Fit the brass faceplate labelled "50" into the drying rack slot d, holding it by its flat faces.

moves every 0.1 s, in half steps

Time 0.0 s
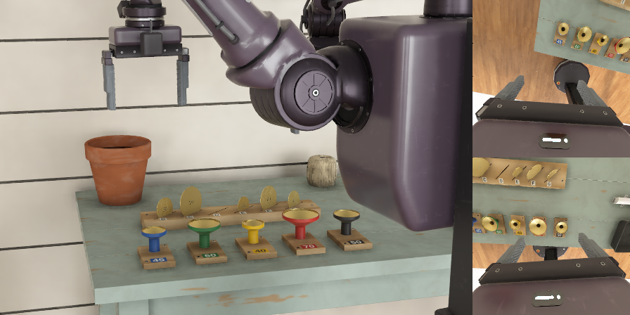C514 R545583634500600500592500539110e615501611 L465560571500600500592500539110e473487496

R504498499 L504498499500500500493
L504500499506500498500
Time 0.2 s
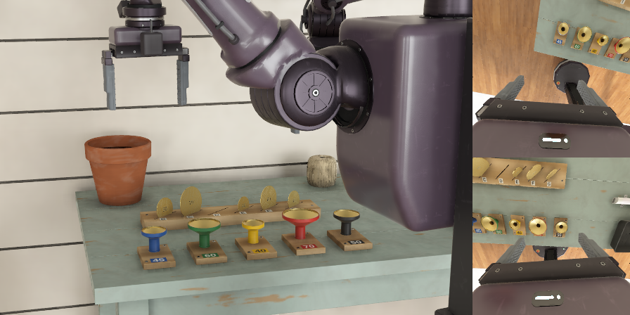C514 R545583634500600500592500539110e615501611 L465560571501600500592499539110e473487496

L506500498515500493486e494512470
L506502498522502489500e492520450
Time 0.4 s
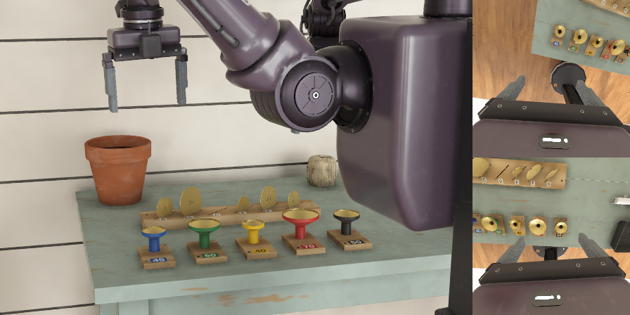C514 R545583634500600500592500539110e615501611 L465560572504600507592494538099e473488492

L504504499527502487483e482536441
R501500497 L501510502531504486500
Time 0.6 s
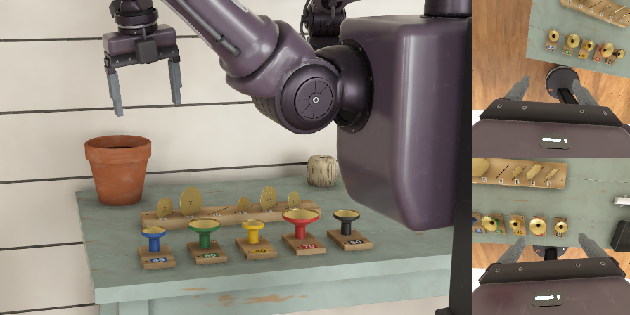C514 R545583634500600500592500539110e615501611 L466561572510598518592484536089e471492484

L499512504533504485493e466574442
L494516508531506486500e466582448
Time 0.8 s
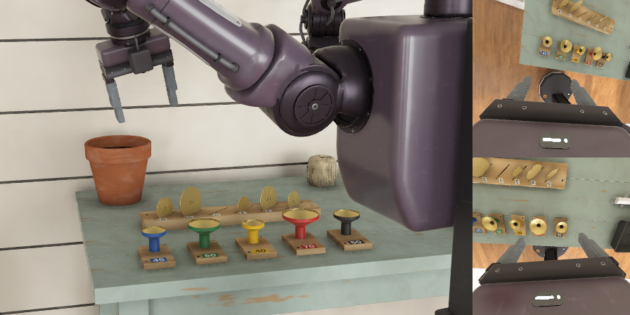C514 R544583634500600500592500539110e615501611 L465563572516594530591475532082e467501477

L491518511532506487493
L490522514532508489500
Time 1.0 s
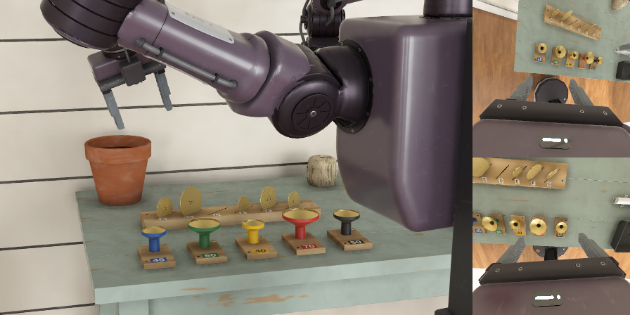C514 R544583634500600500592500539110e615501611 L463565574521589541591466525075e463512472

L489526518530510490493
L485530526531510492500
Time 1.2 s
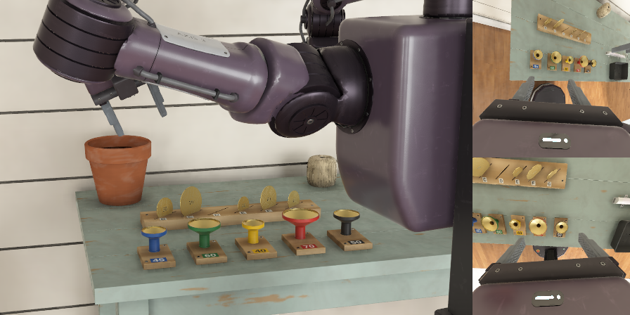C514 R544583634500600500592500539110e615501611 L462569577527582550590460517068e461521468

L483534531532510494494
L481540538532512496500
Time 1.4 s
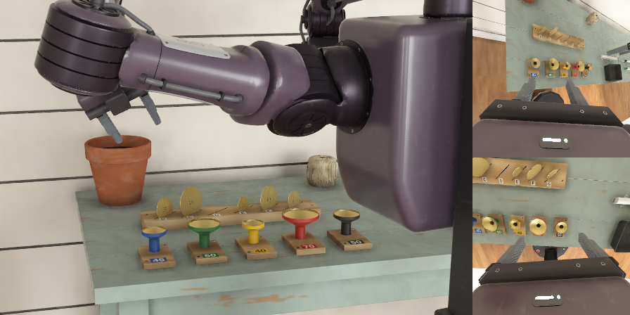C514 R544583634500600500592500539110e615501611 L459573581531575559590457508062e461524466

L478544547531516498493
L478548560530518501500
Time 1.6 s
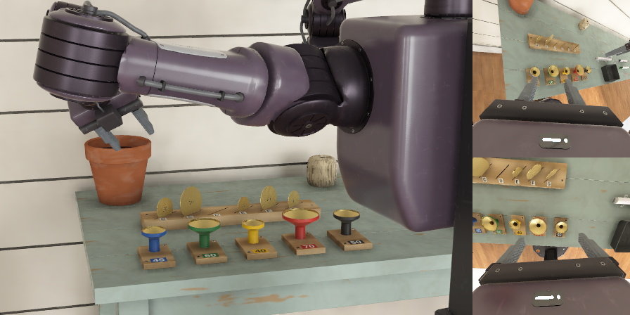C514 R545583634500600500592500539110e615501611 L457578587536567565590456496055e460527467

L481552571527518504493
L488552578523518507500
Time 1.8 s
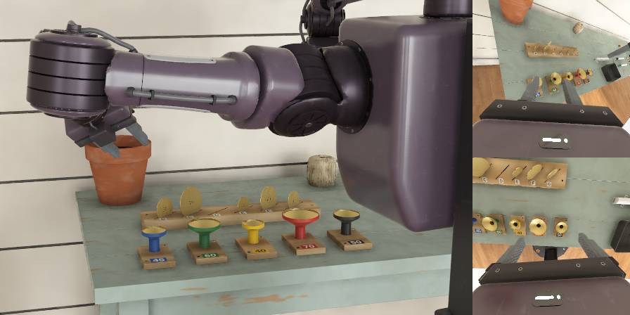C514 R544583634500600500592500539110e615501611 L455584595539561568590458486048e456533473

L492550583520520510493
R506498498 L499548585515520512500
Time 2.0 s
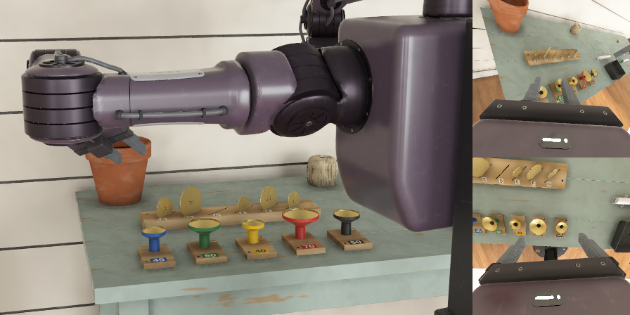C514 R544583634500600500592500539110e615501611 L453589605543558569590463475041e451542481

L503546585509518516493
L509542585506520519500
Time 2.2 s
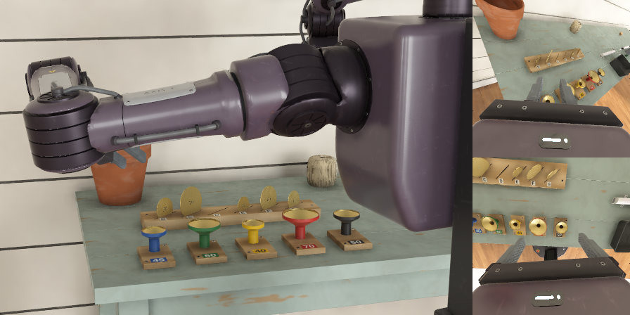C514 R544583634500600500592500539110e615501611 L453595615544558568590470468034e449553492

L514538588502520520493
L518538587499520522500
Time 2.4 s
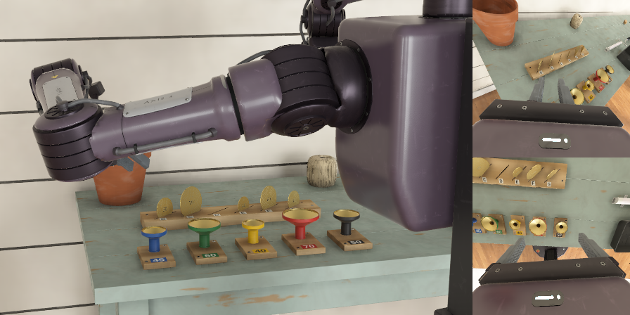C514 R544583634500600500592500539110e616501611 L455599625545561565589477460027e449559505

L519536584496520525493
L519534578492520526500
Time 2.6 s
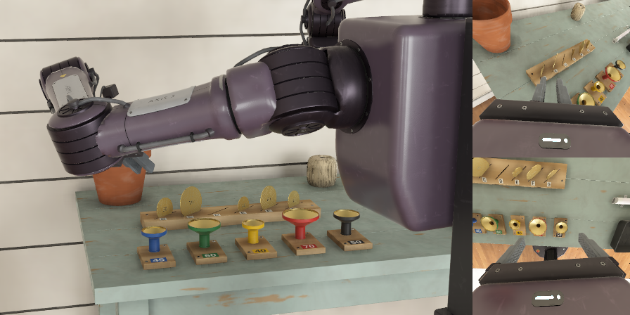C514 R545583634500600500592500539110e616501611 L457604635545567560587484453020e451561519

L518530566488518527500
L516526554484516528500
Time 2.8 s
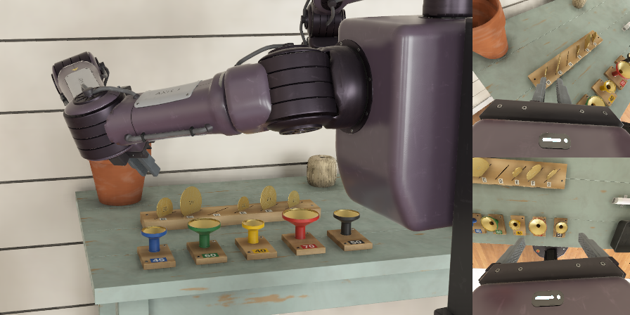C514 R545583634500600500592500539110e616501611 L458607642542574553585490447020e454559532

L514524542482514529500
L509520528483512527500e540458582
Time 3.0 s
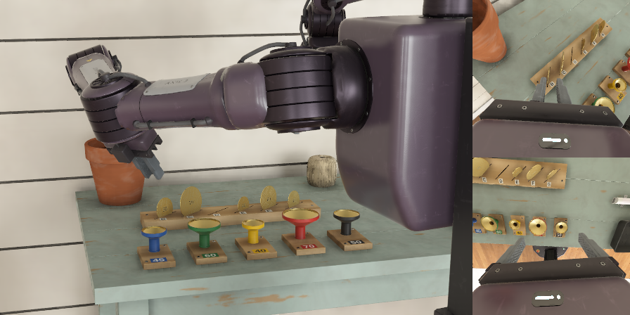C514 R545583634500600500592500539110e615501611 L460610646536582545582495443020e458555542

L506518517485510524500e537458568
L503512508485506520500e536466558
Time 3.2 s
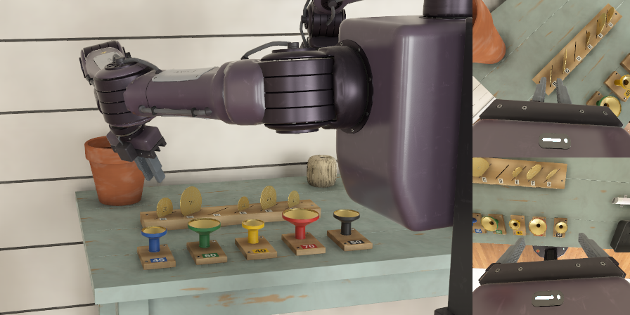C514 R545583634500600500592500539110e615501611 L460612648531587539580498440020e461550549

L503508501488504515500
L502502499494502508500
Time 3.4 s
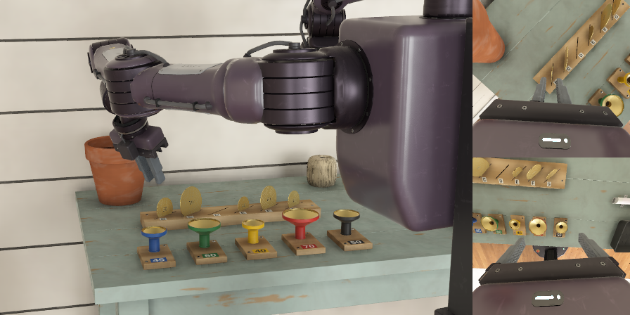C514 R545583634500600500592500539110e615501611 L460613649527590535580500439020e464548553

hold
hold
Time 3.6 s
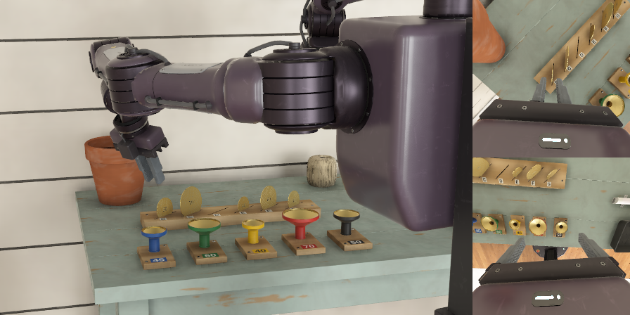C514 R545583634500600500592500539110e615501611 L459613649527590535580500439020e465547554

hold
L505500496
